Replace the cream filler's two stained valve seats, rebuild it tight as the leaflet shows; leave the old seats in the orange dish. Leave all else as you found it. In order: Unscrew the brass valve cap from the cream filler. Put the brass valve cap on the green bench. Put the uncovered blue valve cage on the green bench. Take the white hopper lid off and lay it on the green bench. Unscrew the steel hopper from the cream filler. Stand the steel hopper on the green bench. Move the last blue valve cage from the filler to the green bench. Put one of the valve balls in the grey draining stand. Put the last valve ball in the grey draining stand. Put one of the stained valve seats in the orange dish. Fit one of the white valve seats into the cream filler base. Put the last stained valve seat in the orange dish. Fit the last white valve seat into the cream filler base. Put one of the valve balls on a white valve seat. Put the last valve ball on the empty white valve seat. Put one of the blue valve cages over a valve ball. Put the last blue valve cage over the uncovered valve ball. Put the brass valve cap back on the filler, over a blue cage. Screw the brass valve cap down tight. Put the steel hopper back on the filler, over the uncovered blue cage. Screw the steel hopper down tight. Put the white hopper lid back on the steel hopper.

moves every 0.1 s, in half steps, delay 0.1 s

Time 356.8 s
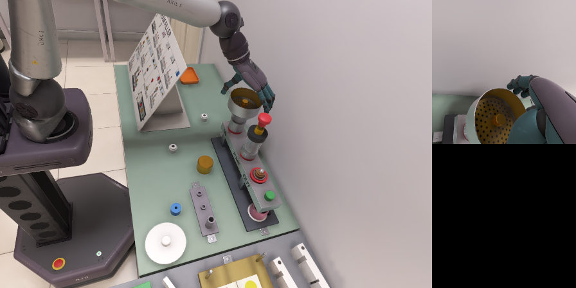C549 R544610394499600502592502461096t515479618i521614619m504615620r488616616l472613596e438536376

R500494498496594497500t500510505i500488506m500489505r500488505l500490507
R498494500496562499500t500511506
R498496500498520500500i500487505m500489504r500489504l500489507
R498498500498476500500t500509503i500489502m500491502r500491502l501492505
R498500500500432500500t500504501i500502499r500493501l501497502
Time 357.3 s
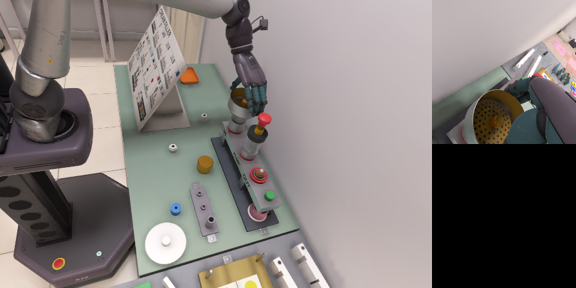C549 R545609394500600500564500423096t515488623i521604625m504604625r488604621l472602604e443539382

R496500499500398500500t500507502i500494502m500497501r500494500l500496502
R496498499500378500500t500527504i499484503m500493500l500498501
R496500499500374500500t501545502i499471504m500487501
R498500500500376498500t501551499i499468503m500484500r500492501e480494427
R498500500500378498500t501553499i499467502m501481500r500491501l500498501
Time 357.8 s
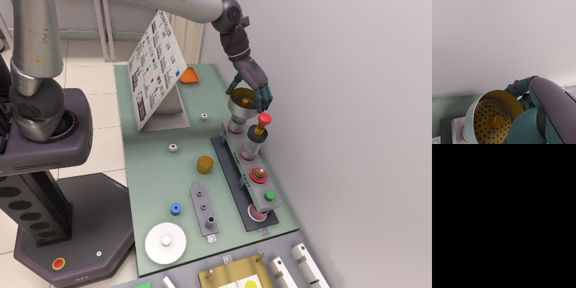C549 R544609394498600500598502479096t515492624i521603625m504603625r488598621l472597606e435535372

R498500498500380498500i499466501
R500500498500378498500l500498501
R498500498503368496500e563554374
R498500500505356497500
R498500498504348499500
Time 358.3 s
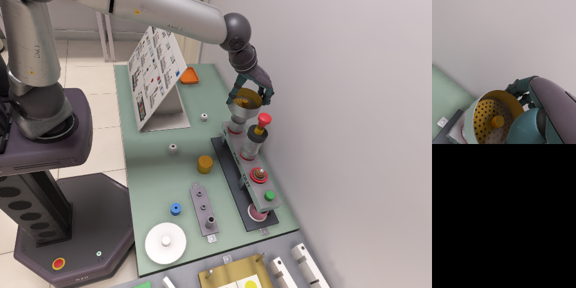C549 R545609394499600498583502556095t515491624i521601625m503601625r487596622l472594607e442541352

R498498498504346499500
R498500498504360499500
R498500498504382501500t500541502i500477502m501488500r500495500
R498500498504418501500t499514503i500492501m500496500r500499500
R498500498504450501500t499499500i500501500m500501500r500501500l500501500
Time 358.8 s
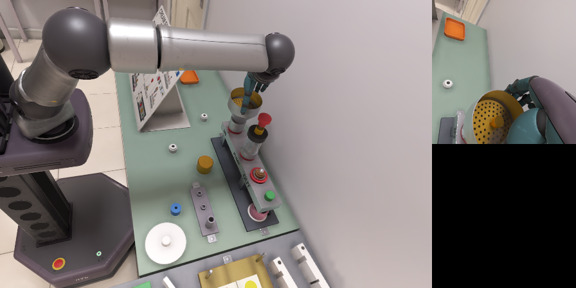C549 R545609394500600499506501600095t516490624i521600625m504601625r487595622l472594607e463560342

R498500498502476500500t499497499i499503500m500503500r500504500l500503499
Rt499497498m500505500r500505500l500505498
Rt499488493i499515493m500515494r500519495l500518489
Rt500489493i500515492m500513494
Rt500494496i500512493m500508496
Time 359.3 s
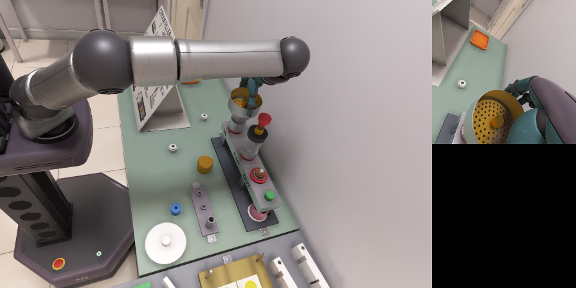C549 R545610394500600500491500600096t515481620i521611622m504611622r487608620l472605602e466562342

Rt502500500i500502499
R498498502500504500500t500502501i500497501
R498498502500526500500t499502501i500497502
R498498500500556500500t501500500
R498498500500594500500
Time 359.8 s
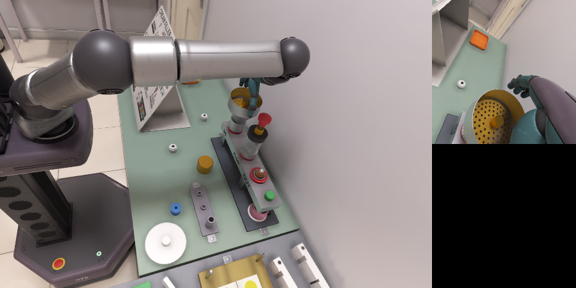C549 R545610394500600500497500600096t515479618i521615619m504616620r487615617l472611597e464560341

R496498499500624500500t500499500i500499500
R496498499500644500500t499500500
R496500499500652498500
R498500498500646498500
R498498498501636496500
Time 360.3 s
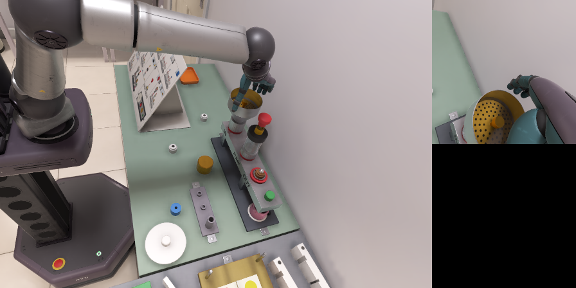C549 R544610395498600499571502570096t515479618i521614619m504616620r487615617l472611597e442541352

R498496498501626496500
R498494498501620496500
R498492500501618496500e482486584
R498492500499622496500
R500492500498628498500
